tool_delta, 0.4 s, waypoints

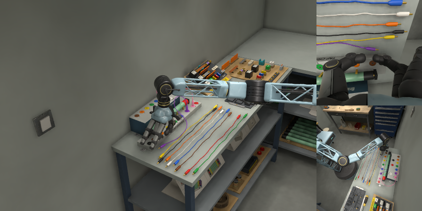R -42 1036 1384, -6 100 -7, -65 -9 -76, 17, tips 0 -21 157, 30 125 157, 0 19 160, -30 124 157. Base. Camera 1099, -4 52 85, 100 7 0

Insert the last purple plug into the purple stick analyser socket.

R500499506500500499501t500500500i500501500m500500500r500500500 B500500500
